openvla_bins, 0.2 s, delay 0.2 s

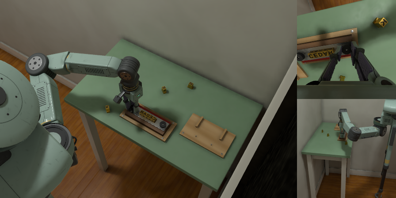R -67 31 1366, 2 57 82, -72 -56 41, 25. Base. Camera 1195, -2 -56 -83

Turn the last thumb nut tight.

128 128 128 128 128 128 85 128 128 128
